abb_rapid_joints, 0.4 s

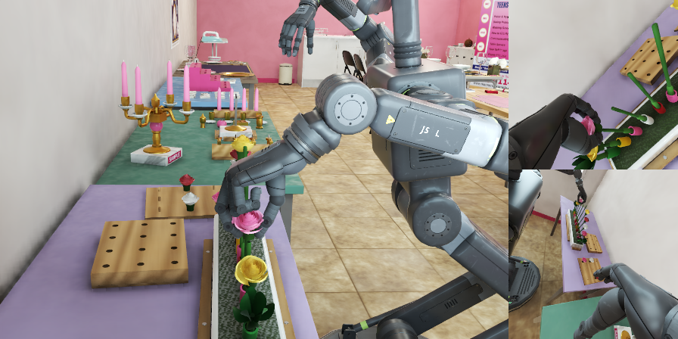R joints 37 110 15 109 145 -89 -27, 289 -328 397, 0 0 -100, 50 86 0, 96, tips 15 -12 123, 21 106 124, 4 106 125, -13 107 122, -28 104 102. L joints 97 104 -73 97 97 -62 -12, 407 588 209, 9 6 -99, -99 6 -9, 13, tips 15 -31 124, 24 -58 125, 6 -60 125, -10 -43 58, -22 -41 53. Torso joints 180. Base. Camera 385 1259 501, 2 -96 -29, -100 -3 3
T_ROB_R: MoveAbsJ [37.4,110.2,14.8,109.4,145.2,-89.1,-26.9], vmax, fine, tool0;
T_ROB_R: g_MoveTo 96.0;
T_ROB_R: Set_thumb [14.9,-12.0,123.1];
T_ROB_R: Set_index [21.1,105.6,124.2];
T_ROB_R: Set_middle [4.0,106.3,125.3];
T_ROB_R: Set_ring [-12.5,106.7,121.6];
T_ROB_R: Set_little [-28.2,104.3,102.2];
T_ROB_L: MoveAbsJ [96.7,103.9,-72.7,97.1,96.9,-62.3,-11.7], vmax, fine, tool0;
T_ROB_L: g_MoveTo 13.1;
T_ROB_L: Set_thumb [15.4,-30.7,124.2];
T_ROB_L: Set_index [23.7,-58.0,124.9];
T_ROB_L: Set_middle [6.3,-59.6,125.1];
T_ROB_L: Set_ring [-9.9,-42.6,57.7];
T_ROB_L: Set_little [-21.6,-40.7,52.8];
Set_torso [179.8];
Set_base [0.0,0.0,0.0];

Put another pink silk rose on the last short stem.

T_ROB_R: MoveAbsJ [37.4,110.1,14.8,109.5,145.2,-89.1,-26.9], vmax, fine, tool0;
T_ROB_L: MoveAbsJ [99.6,105.0,-76.5,98.2,96.5,-60.2,-11.4], vmax, fine, tool0;
T_ROB_L: g_MoveTo 0.3;
T_ROB_L: Set_thumb [15.5,-36.3,123.1];
T_ROB_L: Set_index [23.3,-55.9,124.2];
T_ROB_L: Set_middle [5.8,-56.0,124.3];
T_ROB_L: Set_ring [-9.9,-42.7,57.5];
T_ROB_L: Set_little [-20.9,-40.4,53.2];
Set_base [0.0,0.1,0.0];
